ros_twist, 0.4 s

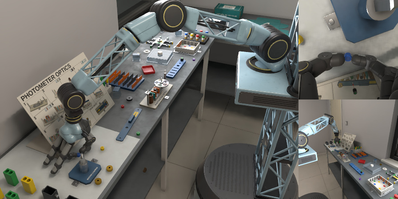R 766 539 11, 3 6 -100, 55 83 7, 12, tips 0 -19 158, 30 121 160, 0 16 160, -30 121 160. Base. Camera 255 1297 888, 22 -79 -58, -97 -25 -1

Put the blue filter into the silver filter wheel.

twist: {linear: {x: 0.000, y: 0.000, z: 0.000}, angular: {x: 0.00, y: 0.00, z: 0.00}}
gripper: {position: 0.000}
thumb: {thumb_x: 0.000, thumb_y: 0.001, thumb_z: -0.002}
index: {index_x: 0.000, index_y: 0.000, index_z: 0.000}
middle: {middle_x: 0.000, middle_y: -0.006, middle_z: -0.001}
ring: {ring_x: 0.000, ring_y: 0.000, ring_z: 0.000}
cmd_vel: {linear: {x: 0.000, y: 0.000}, angular: {z: 0.000}}
